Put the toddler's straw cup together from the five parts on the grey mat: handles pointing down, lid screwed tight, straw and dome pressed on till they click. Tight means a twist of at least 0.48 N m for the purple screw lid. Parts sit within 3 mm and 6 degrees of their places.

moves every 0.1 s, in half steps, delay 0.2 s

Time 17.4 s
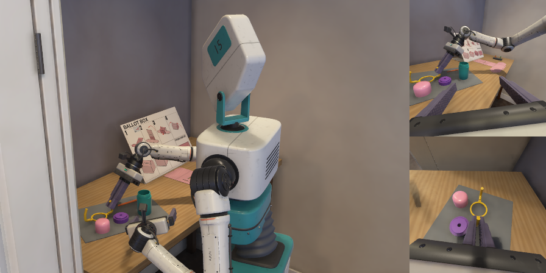C518 R409705645454577456429498570009e513665689 L459689605505522597594467502128e513692494

R513416519494450544500 L451426532505494430460
R516412521494442554500 L449424533503494427460
R518410524497442560500 L449424531502498425460e417500552
R518410526496446566500 L449424531502500425473e419494554
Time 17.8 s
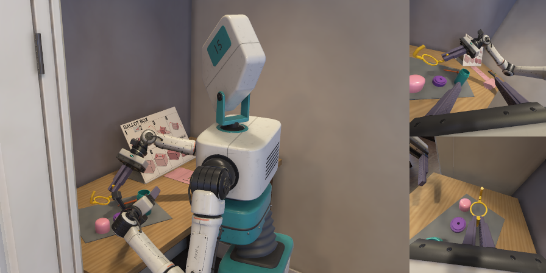C518 R412687649451561437413474543009e518663694 L449674612512515598566425504082e495695503

R519412528495450572500 L447424531499500427500e421486550
R522410526494456576500 L447424531497500426500
R522410526494462576500 L449426531497502428500
R520416526495468572500 L457436533497502438500
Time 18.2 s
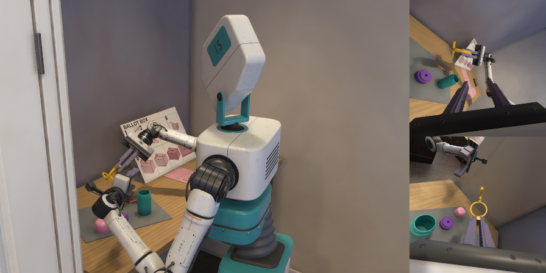C518 R416667655454532418429431513009e518664694 L437657619519507598515401504055e477691515

R516426523494474566500 L467448533499502451500
R513446517495484550500 L481466527500502467500
R508464510498490532500 L492482521499500482500
R505482505499496516500 L498492512
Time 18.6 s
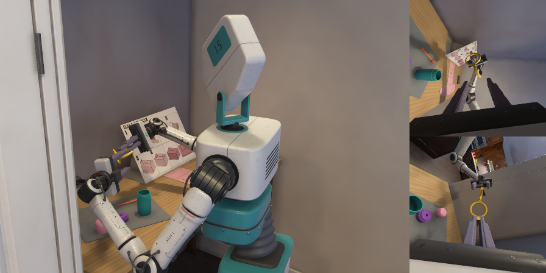C518 R420650660461507408469405506009e514662692 L430645626523500597475403506055e466686523

hold
R500502500500500500500
hold
hold
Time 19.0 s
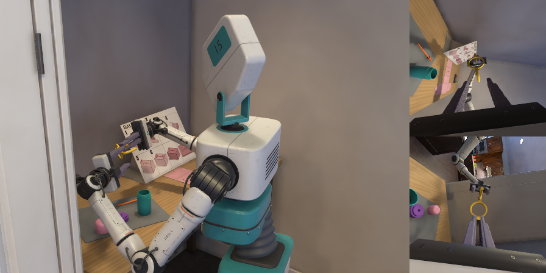C518 R421649661462505408474404506009e513662692 L430644627523500597474404506055e465686524

hold
L502500511
L504500521
L506498534
L508496544498500500500e498498532
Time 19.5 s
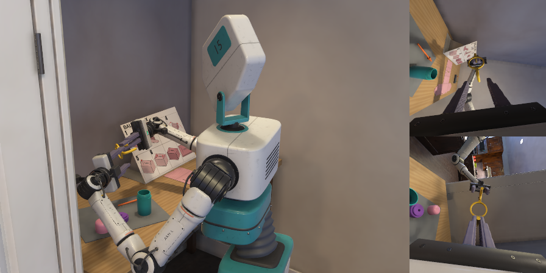C518 R421649661462505408474404506009e513662692 L430644628522500597474404506055e465686525

L510498547
L509498540498498500460
L505500525500498500460
L504500513500500500460
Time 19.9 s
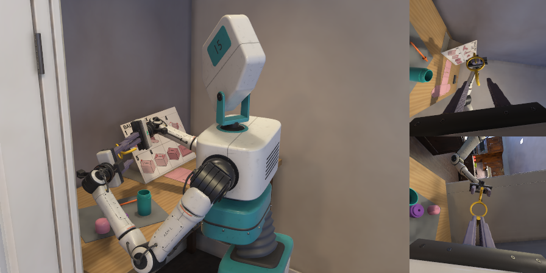C518 R421649661462505408474404506009e513662692 L432644638523501597474404507055e464685531

L501502506
hold
L500500500500500500467
hold
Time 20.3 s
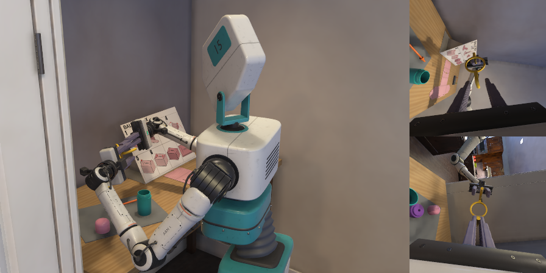C518 R421649661462505408474404506009e513662692 L433644640522501597474404507022e464685533

hold
hold
R500500500500500500537
hold
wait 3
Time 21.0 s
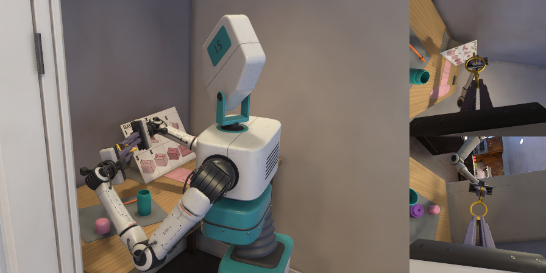C518 R421649661462505408474404506013e513662692 L433644640522501597474404507009e464685533

hold
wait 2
R503500505
R507498516
R513498531
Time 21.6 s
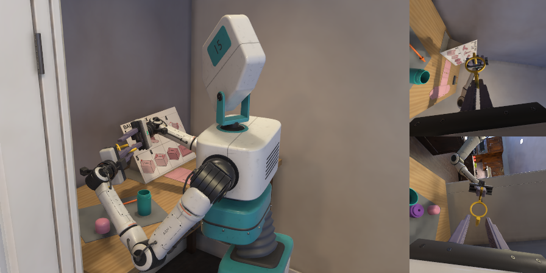C518 R421649661462505408474404506046e513662692 L433644640522501597474404507009e464685533

R519498548
R521502553506500501500 L502498498500500502500
R519506542514498501500 L507498497499498508500
R514516515527498499500 L519496495496498522500
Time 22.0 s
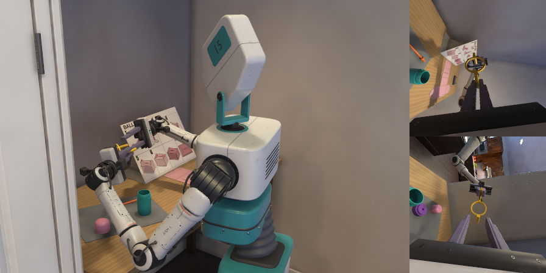C518 R424649669462505408474404506046e514658695 L433644640522501597474404507009e464685532

R503528482543496498500 L536494490491496539500
R495538460556494496500 L551496487485496558500
R491542448560492497500 L558502484482498574500
R492546446562490495533 L553518488479502581500e474480477
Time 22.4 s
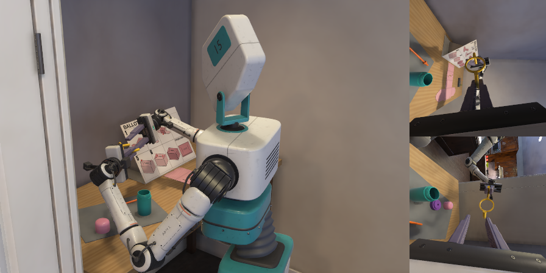C518 R426653670464529411473406480046e515654698 L438643639518511598496401512009e462684527

R492548446562488493500 L544538492474506583500
R493552448562486493536 L531560498471510580500
R493560448560484493500 L516580503469514578500
R493570450559482491500 L502598509468518571500
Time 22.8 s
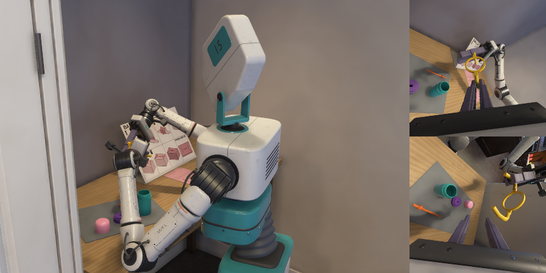C518 R424664658473568432473427438046e509648697 L449649637505535593554420527009e456679523

R493580452559480489500e440488450 L494612511468520565500
R494588454556480486500 L486618512469520559500
R496594457552482485500 L481620515470520549500
R496596465545484488500 L481610513477518538500
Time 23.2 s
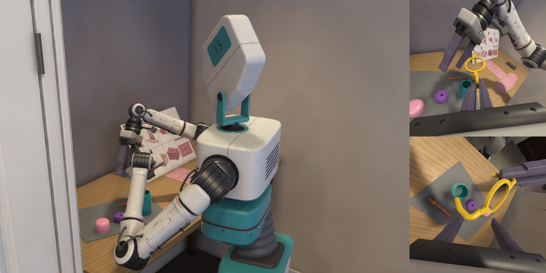C518 R423680647487593466480464409082e496645687 L449671639492556582589467531009e454676521

R495590471534488490500 L484594509482514529500
R498574479524492492500 L491570506488508518500
R498552487515494497500 L497544504495504507500
R499528496506496499500 L500522500
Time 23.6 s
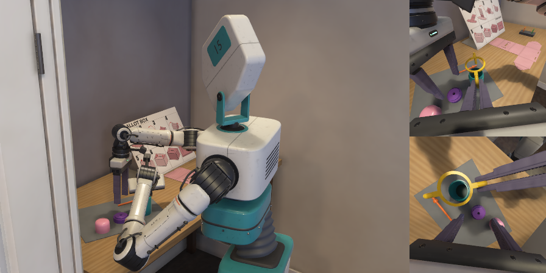C518 R422702639500600497489497401082e488646674 L445695641484566573598499522009e454677522

R500510498 L498508500500500500500
hold
hold
hold
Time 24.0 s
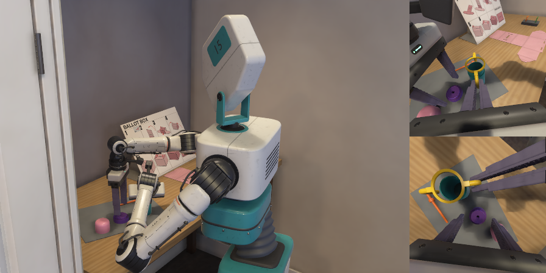C518 R421706638500600500491500400082e487647673 L445698642484567573598500521009e455677521

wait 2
L500502500
L500506500500498500500
L500510500
L502512500
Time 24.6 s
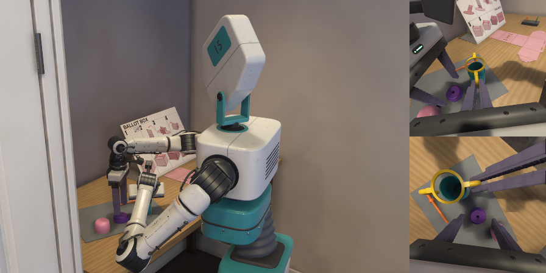C518 R421705638500600500491500400082e487647673 L445699642484567573598500521009e455678521

L500514500
L500514500
L500516500
L500516500
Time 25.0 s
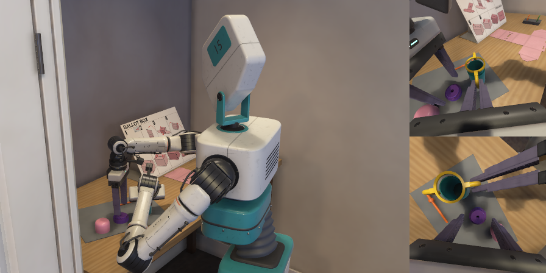C518 R421705638500600500491500400082e487647673 L445701642484567572598500522009e456679521

L500516500500498500540
L500512500500498500540
L500508500500500500540
L500504500500500500540
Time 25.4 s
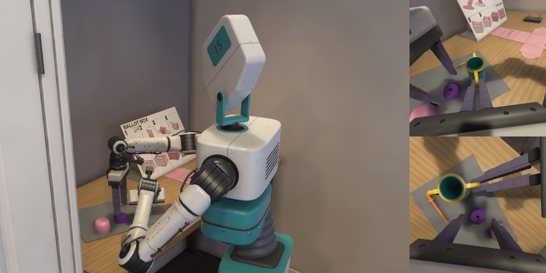C518 R421705638500600500491500400082e487647673 L445705642483567572597500523009e458680520

L500502500500500500540
L500500500500500500540
L500500500500500500540
L500498500500500500537
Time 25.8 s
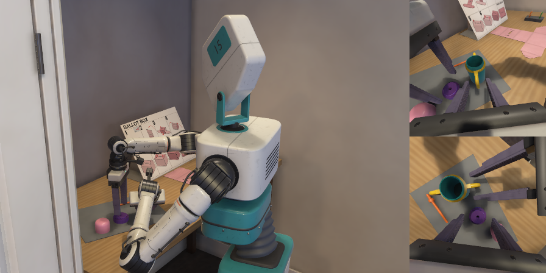C518 R421705638500600500491500400082e487647673 L445706642483567572597500523055e458680520

hold
hold
L500500500
hold
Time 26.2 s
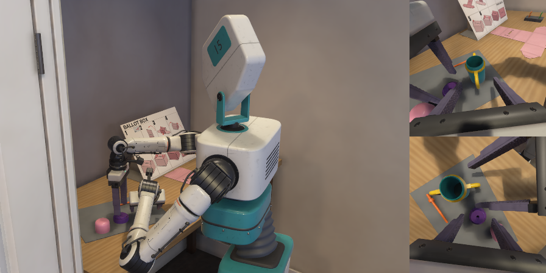C518 R421705638500600500491500400082e487647673 L445705642483567572597500523092e458680520

hold
R500506500 L499502506506500501500
R500514500 L498502512510502502500
R500524500 L494502523518502503500
R500530500500502500500 L492502533526502505500
R500534500 L491502537529504505500
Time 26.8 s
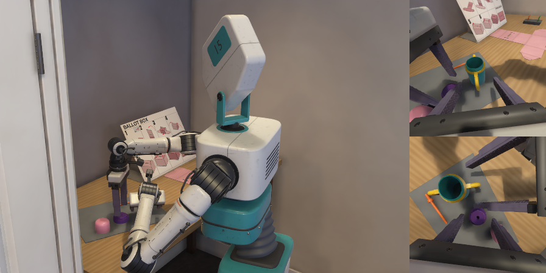C518 R421708638500600500491500400082e488648673 L444706645483561577598500522092e460681519

R500532500 L491500539531504508500
R498526498 L491502539531502508500
R500520500500500500460 L494502533529502505460
R500512500500500500460 L496500524522502504460e521514506
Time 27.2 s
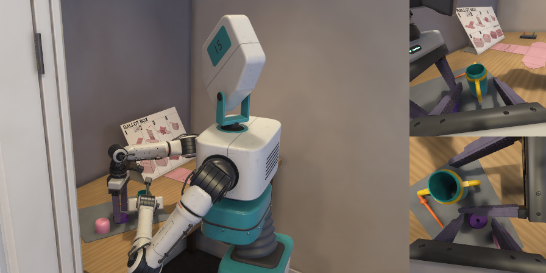C518 R421715638501600500490500401082e488651672 L442706653483541589598500519092e465685519

R500508500500500500460 L497500514514502503460e517512507
L497500507506500503460e509506504
R500500500500500500460 L500500502502500500460
R500500500500500502490 L500500500500500500490
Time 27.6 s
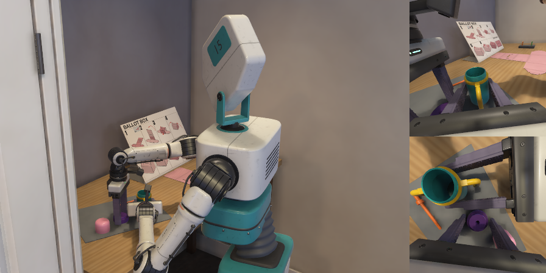C518 R421717638501600500490500401059e488652671 L442706657483530594598500518058e468687520

R500500500500500502490 L500500500500500500490
R500500502500500500490 L500500500500500500490
hold
hold
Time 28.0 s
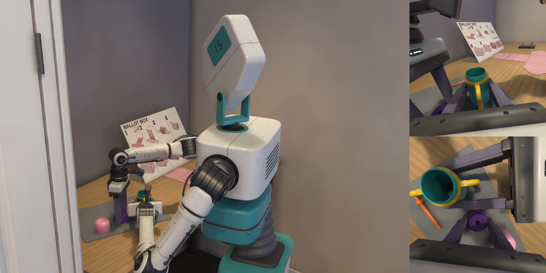C518 R421717638500600500490500401059e489652672 L442706657483530594598500518057e468687520

hold
hold
R500488500e500502498
R500476502
R501456506
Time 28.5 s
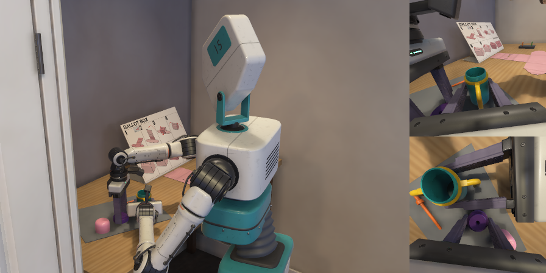C518 R421716638500600500490500401059e489652671 L442706657483530594598500518057e468687520

R501438518
R500422533500502500500
R504418543
R517424552500502498500e514450547
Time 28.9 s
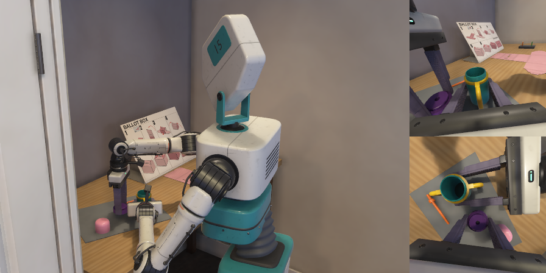C518 R421703642500600500489500401059e488646675 L442706657483530594598500518057e468687520

R531436555500502498500e524444559
R552456546500504500500e538452568
R570476529e551474566
R573494512500504498500
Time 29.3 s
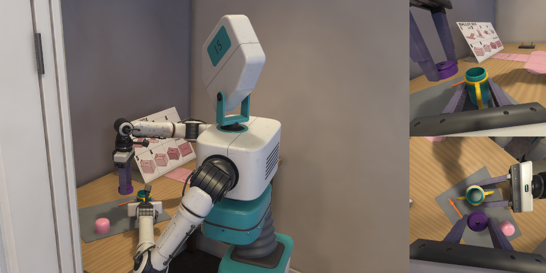C518 R430689654499600501487500401059e494636688 L442706657483530594598500518057e468687520

R565506498
R544512492
R523510494
R509506496
